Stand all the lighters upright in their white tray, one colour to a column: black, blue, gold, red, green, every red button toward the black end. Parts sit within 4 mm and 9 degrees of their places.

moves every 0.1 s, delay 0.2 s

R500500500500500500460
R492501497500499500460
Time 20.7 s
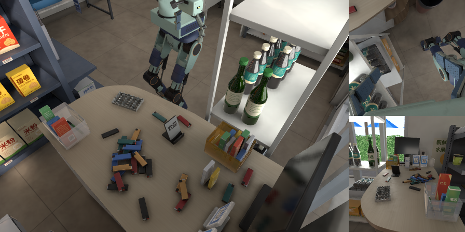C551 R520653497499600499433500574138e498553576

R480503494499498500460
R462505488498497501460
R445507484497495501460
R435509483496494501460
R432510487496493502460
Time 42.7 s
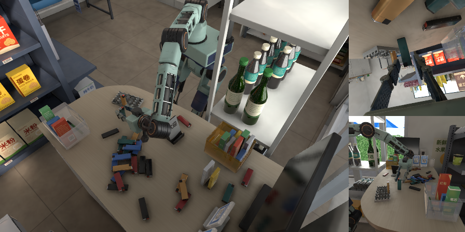C551 R446698417440545566425498433040e502625447

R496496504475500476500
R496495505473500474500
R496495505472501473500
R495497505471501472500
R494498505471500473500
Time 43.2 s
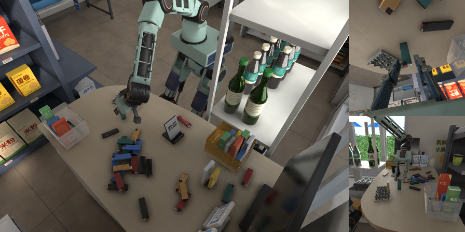C551 R443696420468588535425499434040e484593470

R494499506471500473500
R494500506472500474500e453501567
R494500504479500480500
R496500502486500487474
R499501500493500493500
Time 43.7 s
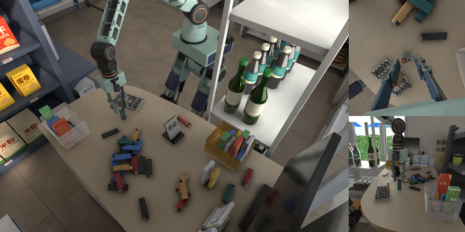C551 R440696423511599487425499433040e463586503

hold
hold
hold
hold
hold
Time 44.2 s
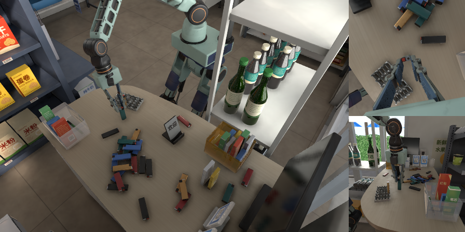C551 R440696423517597481425500433022e460588507

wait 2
R500491500
R500479501500502500500
R499459503499509501500
R498444508499516501500
R496440518498524501500
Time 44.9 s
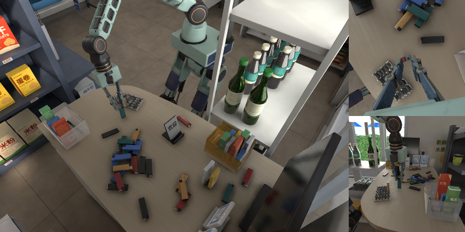C551 R440689424516597480423499436022e464582510

R492449530496531501500
R487469544494536500500
R485494553492539499500
R486521550491539498500
R490541538491534497500
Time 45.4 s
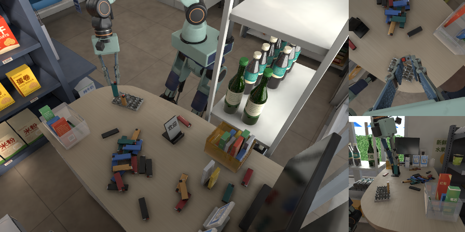C551 R436665440498595468401494487022e487561527

R492555522493527497500
R495555508494519498500
R498537500497510500500
R499517497
R500505497
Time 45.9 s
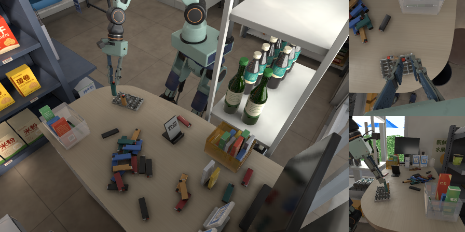C551 R432689454483589458408501538022e482564529

hold
R500500500500500500500
R500500500
hold
R500501500
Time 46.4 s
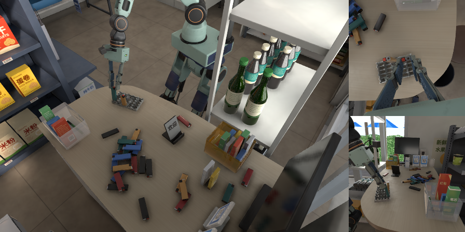C551 R431691453482589458408500539022e481564528

R501503500
R502504501
R501504501501500500500
R500503500503500499500
R499503497505500498500
R498503496507500498500
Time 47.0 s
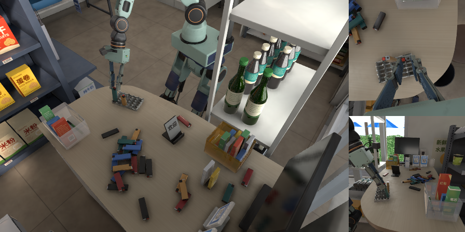C551 R432693453482590459408500539022e481565526

R498503495507500498500
R498503496507500498500
R498503496507500498500
R498502496506500498500
R498501496504501498500
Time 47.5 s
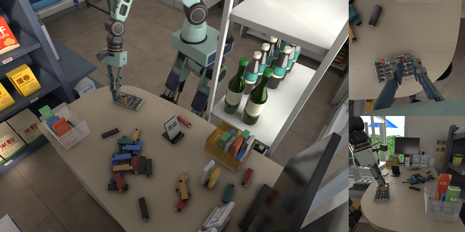C551 R431695451487595470408499539022e481566515

R498500496503501499500
R499499497502500500500
hold
R500500501
hold
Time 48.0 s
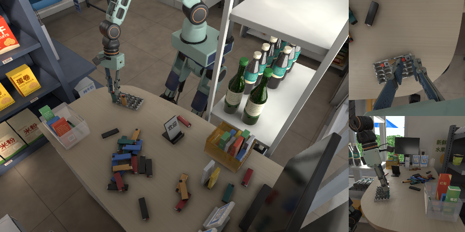C551 R430695449489597477408499539022e481567511

hold
R500500500500500499510
R500500500500500499506
R500500500500500500500
hold
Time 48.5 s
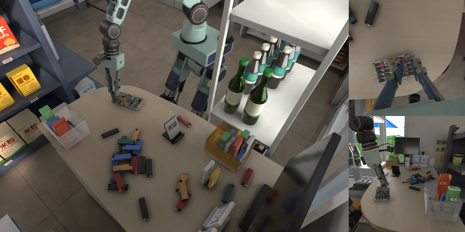C551 R430695449489597476408499539027e481567512

hold
R501494501
R501486502
R504480492499497500503
R507478475497493499500
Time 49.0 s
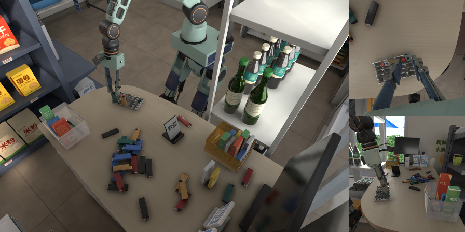C551 R430693450489597476408499539028e483566513

R509486456495489499500
R510500443494486498500
R510508437493485498500
R510510435492485499500
R511509435491485500500
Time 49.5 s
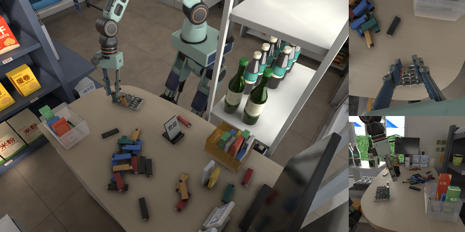C551 R434687429496595468402503522032e477571507

R511509436490486500500
R511509435490486500500
R511509434490486500500
R510510435490486501500
R510510435489486502500
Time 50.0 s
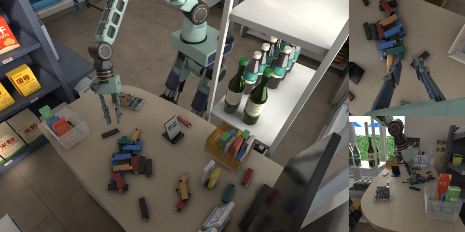C551 R440691393508589454400505493032e465590493

R510510436488487502500
R511510435488487502500
R510511439489488502500
R509513447490490502500
R506513462492493502500
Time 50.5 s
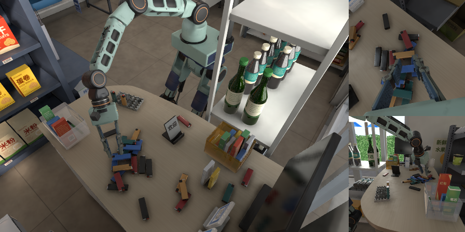C551 R445696358520579442406499466032e464619473

R502513481
R500510495
R499504499
hold
hold
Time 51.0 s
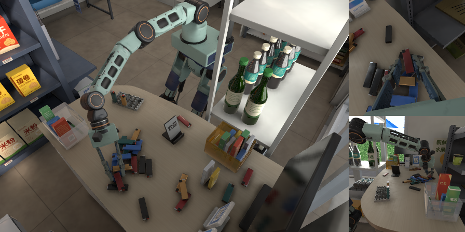C551 R447702345524575438409495458032e469634465

hold
R501500497
R502501494
R503503495
R501502497
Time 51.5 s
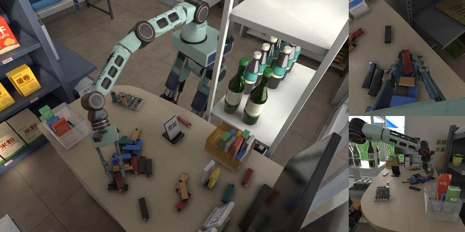C551 R448702343524574438409494459032e471635463

R500501498
R500501499
hold
hold
R500500500
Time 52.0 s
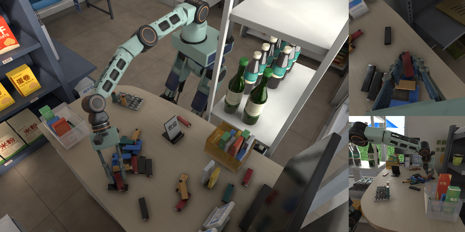C551 R448703342524575438409494459032e472637462

R500502500
R500504500
R500506500
R500506500
R500505499
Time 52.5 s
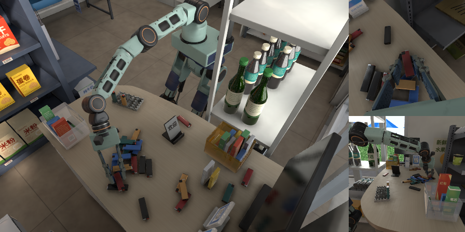C551 R448704342524575438409494459032e472638462

R499505499
R500505500
hold
hold
hold
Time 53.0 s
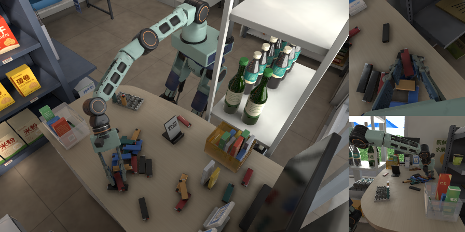C551 R448707342524575438409495459032e472640462

R500501500500500500482
hold
R500500500
hold
hold
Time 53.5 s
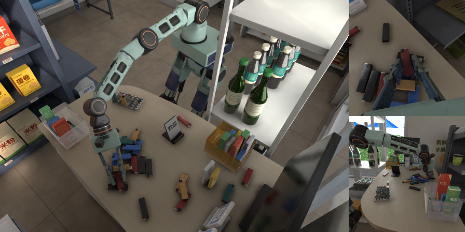C551 R448707342524574438409494459023e472640462

hold
hold
hold
R500492500
R499483502
R496474514500497500500
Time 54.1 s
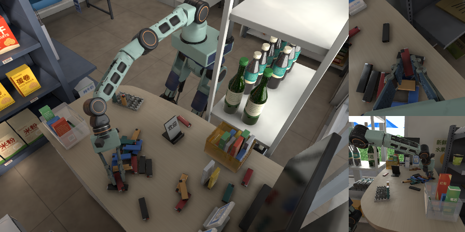C551 R448706342524574438409494459022e472639462

R493471528501494500500
R489479544501491500500
R487490555501488500500
R486496560501487499500
R486498560501487499500
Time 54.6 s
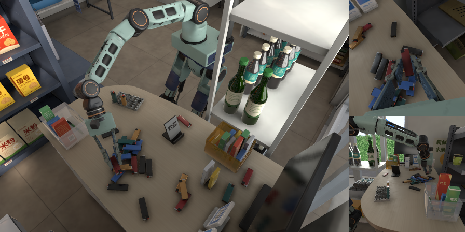C551 R444695360530575441415493448022e460622477

R486499560501487500500e478494539
R486501560501486500500
R485503561501486499500
R485506560500487499500
R486511558500487499500
